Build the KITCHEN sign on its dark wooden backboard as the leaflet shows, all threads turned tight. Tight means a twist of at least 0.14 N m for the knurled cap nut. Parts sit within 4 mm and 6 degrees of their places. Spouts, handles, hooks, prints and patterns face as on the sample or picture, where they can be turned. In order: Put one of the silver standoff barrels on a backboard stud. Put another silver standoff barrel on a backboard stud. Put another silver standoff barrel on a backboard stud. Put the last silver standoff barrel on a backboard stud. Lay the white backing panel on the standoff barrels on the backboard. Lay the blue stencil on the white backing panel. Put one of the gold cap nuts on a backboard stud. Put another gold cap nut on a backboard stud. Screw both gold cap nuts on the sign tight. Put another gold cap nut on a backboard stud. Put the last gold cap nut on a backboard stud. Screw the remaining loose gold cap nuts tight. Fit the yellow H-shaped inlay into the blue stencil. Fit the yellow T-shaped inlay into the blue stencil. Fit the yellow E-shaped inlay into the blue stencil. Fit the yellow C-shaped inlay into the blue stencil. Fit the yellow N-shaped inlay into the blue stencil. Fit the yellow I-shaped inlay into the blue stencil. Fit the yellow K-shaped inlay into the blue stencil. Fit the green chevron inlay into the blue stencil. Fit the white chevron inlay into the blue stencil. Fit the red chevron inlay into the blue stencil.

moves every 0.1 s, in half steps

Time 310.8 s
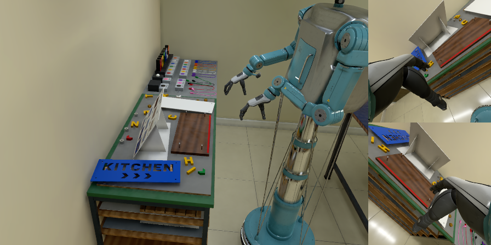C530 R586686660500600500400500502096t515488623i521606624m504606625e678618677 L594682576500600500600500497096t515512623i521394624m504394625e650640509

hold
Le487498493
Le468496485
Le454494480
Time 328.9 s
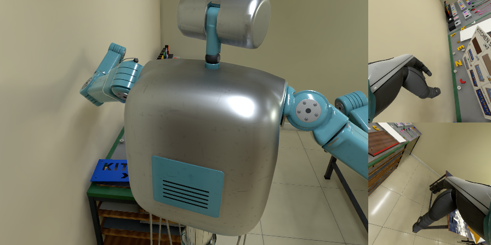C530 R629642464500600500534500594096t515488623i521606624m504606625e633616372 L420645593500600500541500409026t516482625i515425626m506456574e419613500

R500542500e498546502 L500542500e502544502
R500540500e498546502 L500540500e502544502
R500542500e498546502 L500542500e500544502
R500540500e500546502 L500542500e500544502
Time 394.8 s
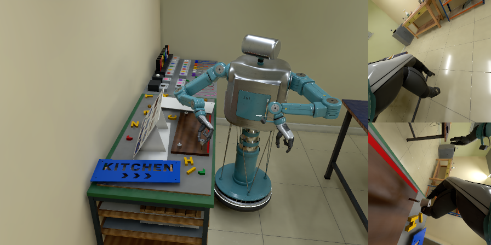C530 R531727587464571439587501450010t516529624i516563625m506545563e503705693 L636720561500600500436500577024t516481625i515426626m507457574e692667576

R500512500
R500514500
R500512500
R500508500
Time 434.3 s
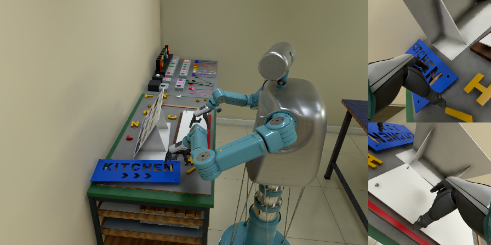C530 R528723618500600494400501508067t515491624i516602625m506544575e616695647 L494730543501600505600499492066t515509624i515398625m507457574e525673465

R441510405498496500500 L471504450
R432514412496498500500 L471504450502498500500
R424512417498498500500 L471502450502498502500
R422514421498496500500 L471504450502496502500
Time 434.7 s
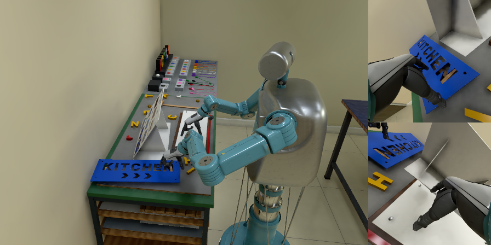C530 R514726599501600493400501506067t515491624i516602625m506544575e598702634 L488731532501600507600500494066t515509624i515398625m507457574e526671456

R421514423 L471504450502496500500
R419514423498498502500 L471504450504498500500
R419514423498498502500 L471502452504498500500e509486463
R419514423496496502500e428478442 L474502454e507484467
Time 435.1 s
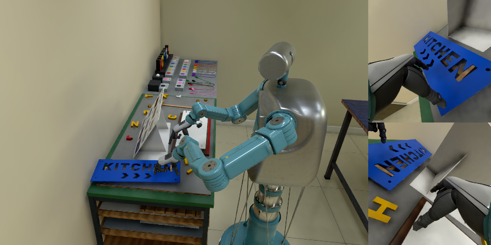C530 R497729582501600492400501504067t515491624i516602625m506544575e582702619 L482731522500600509600500496066t515509624i515398625m507457574e529670447

R421514425e427466449 L474502458502498500500
R423514429498498500500e433464444 L478504462
R432512438498498500500 L481504468502498500500
R445510451 L485502473
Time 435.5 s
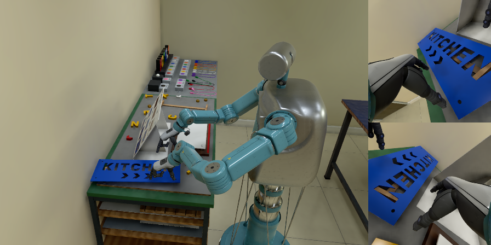C530 R481731567502600491400502502067t515491624i516602625m506544575e567695607 L477732514500599510600500497066t515509624i515398625m507457574e530668442

R469506473 L491500485
R489502491498500502500 L497500494
hold
hold
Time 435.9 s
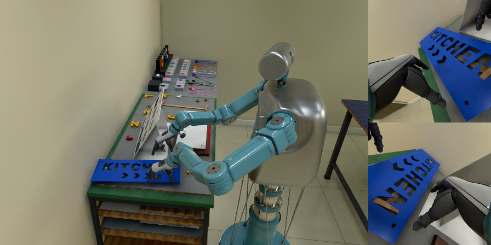C530 R477732563501599490400501502067t515491624i516602625m506544575e565693603 L476732512500599511600500498066t515509624i515398625m507457574e531667441

hold
R500500502 L500500502
R501500508 L499500508 B500500503
R503502514500502500500 L497500514500502500500 B500500506
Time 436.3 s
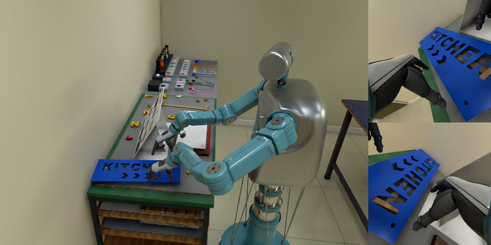C530 R477732564501599490400501501067t515491624i516602625m506544575e565693603 L476732512500599511600500498066t515509624i515398625m507457574e531668441

R506502520500504500500 L498500520500504500500 B500500510
R506500526500506500500 L496500526500506500500 B500500513
R507498531500506500500 L497500530500506500500 B500500515
R507500535500508500500 L495500537500506500500 B500500517
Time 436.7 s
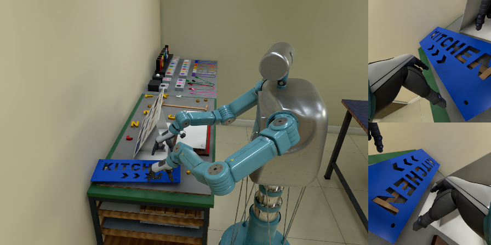C530 R477732563500599490400501501067t515491624i516602625m506544575e564694604 L476732512500599511600500498066t515509624i515398625m507457574e533668442

R510500539500508500500 L496500539500508500500 B500500519
R510500541500508500500 L494500543500508500500 B500500520
R510500543500510500500 L494500545500508502500e485498532 B500500521
R510500545500510500500 L494498547500510502500 B500500522
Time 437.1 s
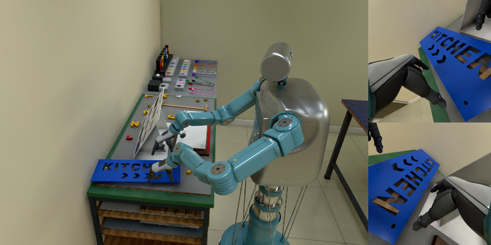C530 R477732563500599490400500502067t515491624i516602625m506544575e563696606 L476732512500599510600500498066t515509624i515398625m507457574e535669443

R512500547500508500500 L494498545500510500500 B500500523
R512500545500508500500 L494500545500510500500 B500500522
R510500543500510500500 L494500543500508500500 B500500521
R510502539500508500500 L496500541500508500500 B500500519
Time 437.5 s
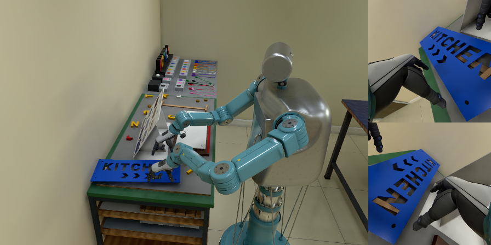C530 R477732563500599489400500502067t515491624i516602625m506544575e561698608 L476732511500599510600500498066t515509624i515398625m507457574e538670444

R507500535500506500500 L495500537502506500500 B500500517
R507500531500506500500 L495500531500506500500 B500500515
R506500526500506500500 L496500526500506500500 B500500513
R504500520 L498500520 B500500510
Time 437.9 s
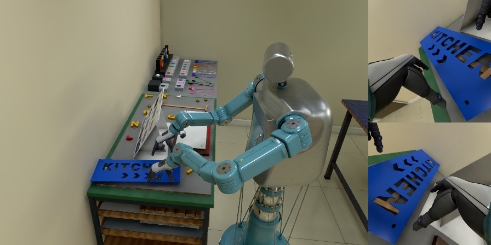C530 R477732563500599489400500501067t515491624i516602625m506544575e560699609 L476732511500599511600500498066t515509624i515398625m507457574e540670445

R503500514500502500500 L499500514500502500500 B500500507
R503500506500502498500 L499500506500502500500
hold
R500500500
L500500500
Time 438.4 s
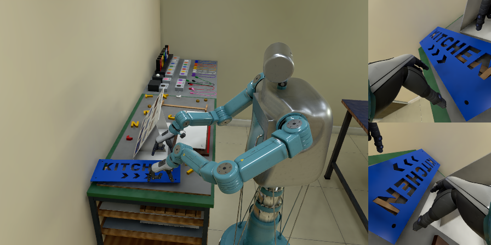C530 R477732563501599489400501501067t515491624i516602625m506544575e560699610 L476732512500599511600500498066t515509624i515398625m507457574e541670446

hold
hold
R484516501 L482518502
R466532501500500502500 L464534503500498500500
R460536498 L458538506
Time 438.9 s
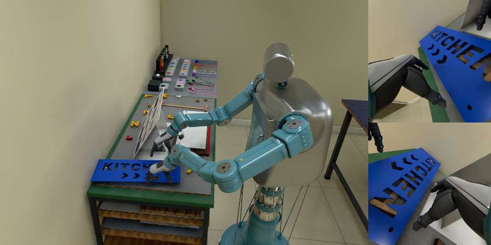C530 R474735563501599489400501501067t515491624i516602625m506544575e558699608 L472735512500599511600500498066t515509624i515398625m507457574e540672449

R465528495 L467530507
R481516490 L481516512
R492506483 L494504519
R498500480 L500500522
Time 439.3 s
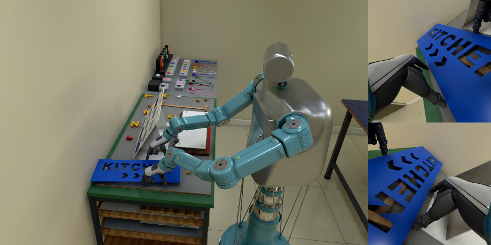C530 R469739561500599489400500501067t515491624i516602625m506544575e556697604 L468739515500599511600500499066t515509624i515398625m507457574e539673455

R500500480 L500500520
R501500484
hold
Rt506501500 Lt506500501i503499501
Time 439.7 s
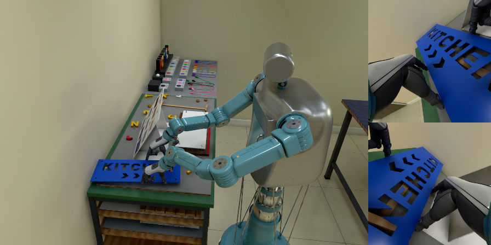C530 R469739560500600490400500502067t511491624i513602625m506544575e555697603 L468739516500600510600500499066t511509624i513399624m507457574e539674457

Rt506501501 Lt507499501i504499501
Rt507501501i504501500 Lt508499501
R503498490t508500501 L503498512i505500500
R505494489t509501501i505500501 L505494512t509499501
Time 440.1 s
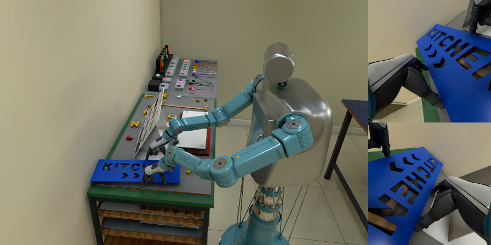C530 R469739560500600490400500502067t511491624i513602624m506544575e555697603 L468739516500600510600500500066t512509624i514398625m507457574e539674457

R507490485 L509488509t509499501
R520488474t510500501 L522488498t510499501i505498500
R534488461i505500500 L535490485
R544494452t511501501 L544494478t510499501e515496448
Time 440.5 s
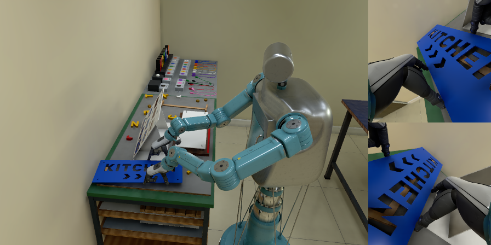C530 R472738557500600490400501502067t513491624i514602625m506544575e557699603 L471738513500600509600500500066t513509624i515399625m507457574e540673451

R544498450 L544498478
R531504461i504500500 L533504489i504498500
R518508474t510501500 L518508502t511499501
R506506483t511501500i504498501
